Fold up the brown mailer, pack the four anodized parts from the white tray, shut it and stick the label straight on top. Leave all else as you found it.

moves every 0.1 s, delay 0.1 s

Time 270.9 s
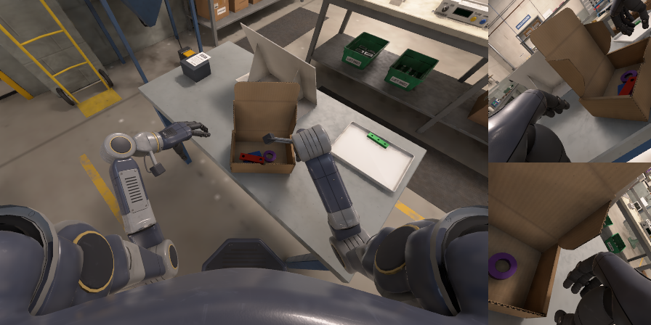C561 R549635332513599496531500595029t515525624i521568625m504570625r487570622l472572609e566629253 L453632336527593526433538436096t515512623i521396625m504394625r488394621l472395602e439632246 E500560

R554498515502508501500i500501500e516495501
R554498515502508501500
R553497514501508502500
R553497515501508502500
R554498515502508501500
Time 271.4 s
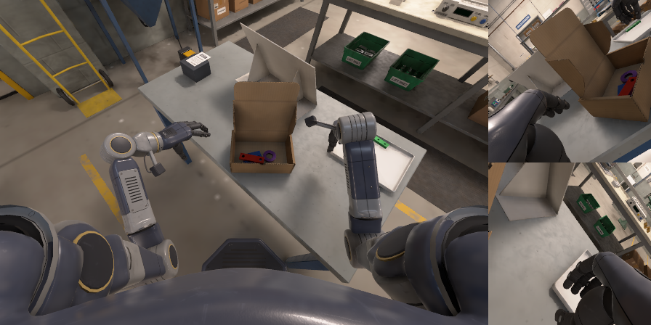C561 R575634340509600496544500590030t515524624i521569625m504570625r487569622l472572609e573626254 L453632336527593526433538436096t515512623i521396625m504394625r488394621l472395602e439632246 E500560

R554498515502508501500
R553498515501508501500e521487510
R553498515502508501500e522485511
R553498515502508501500e520484511
R552499515502508501500e519483514
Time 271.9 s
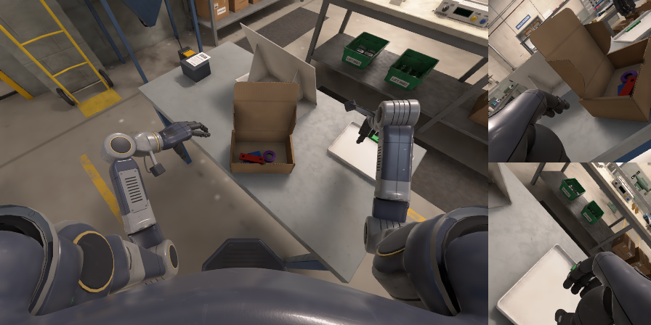C561 R605633348505600497557499582030t515524624i521569625m504570625r487569622l472572609e583620260 L453632336527593526433538436096t515512623i521396625m504394625r488394621l472395602e439632246 E500560

R552499515502508501500
R552500515502509501500
R549501515501509501500
R544502513501508501500
R533503510502508501500
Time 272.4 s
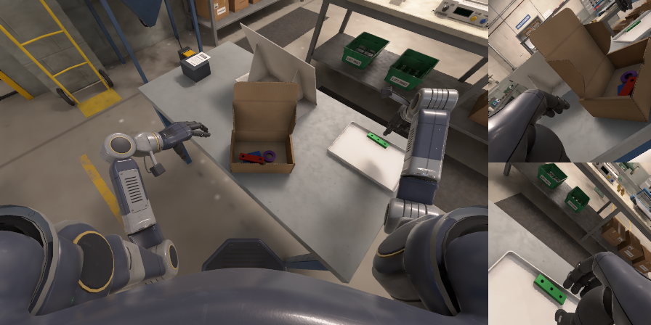C561 R633634357502600498569500572030t515524624i521569625m504570625r487569622l472572609e593610268 L453632336527593526433538436096t515512623i521396625m504394625r488394621l472395602e439632246 E500560

R521504506502507501500
R510503503501504500500
hold
hold
hold
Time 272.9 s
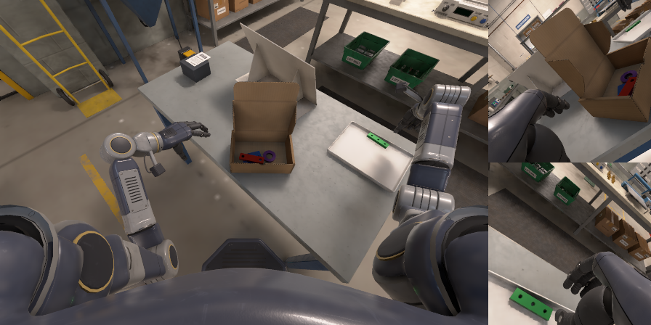C561 R644636360499600500576501565030t515524624i521569625m504570625r487569622l472572609e595604273 L453631336527593526433537436096t515512623i521396625m504394625r488394621l472395602e439632246 E500560

hold
hold
hold
R498498499
hold
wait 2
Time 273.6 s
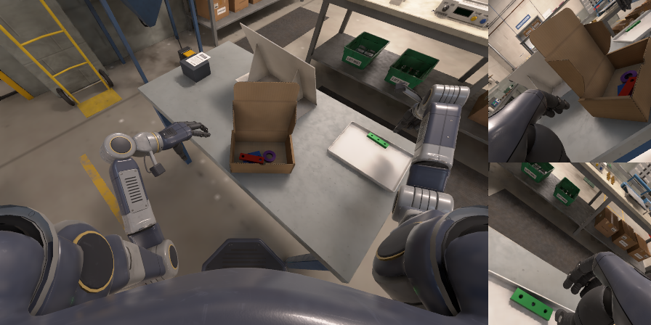C561 R644635360500600500576500565030t515524624i521569625m504570625r487569622l472572609e595605273 L453631336527593526433537436096t515512623i521396625m504394625r488394621l472395602e439632246 E500560

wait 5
R497516499
R494534498e494510494
R493542498
R495538498
R496529498
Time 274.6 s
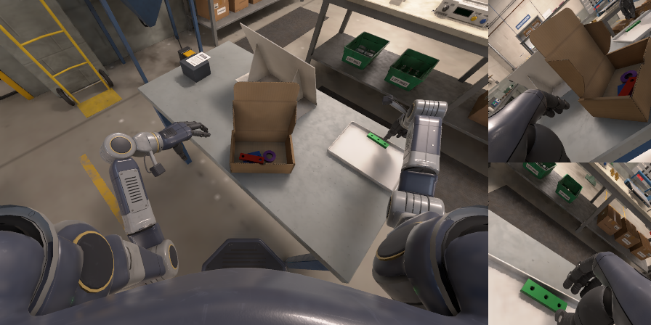C561 R642650360500600500576500565030t515524624i521569625m504569625r487569622l472572609e593608271 L453631336527593526433537436096t515512623i521396625m504394625r488394621l472395602e439632246 E500560

R498518499
R499510499
R499506499
R499503498
R498500498
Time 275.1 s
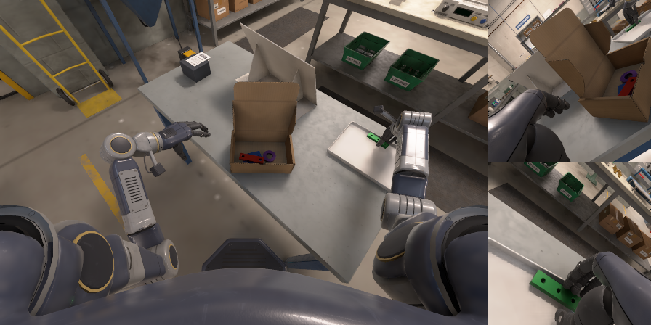C561 R642658360500600500576500565030t515524624i521569625m504569625r487569622l472572609e591610270 L453631336527593526433538436096t515512623i521396625m504394625r488394621l472395602e439632246 E500560

R496500496
R494500495
R493500494
R493500493
R494500494
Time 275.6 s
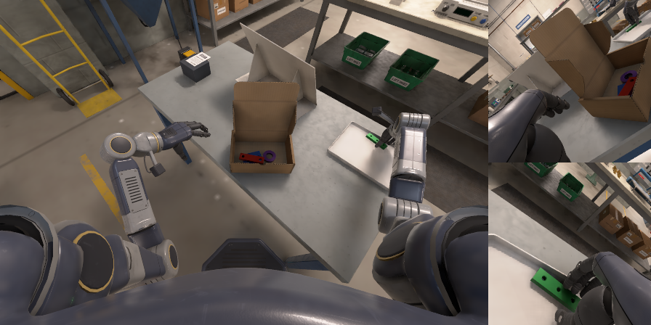C561 R639658358500600500576500565031t515524624i521570625m504570625r487569622l472572609e590612268 L453632336527593526433537436096t515512623i521396625m504394625r488394621l472395602e439632246 E500560

R496500495
hold
R499498498i501499500
R501496500
R502494502
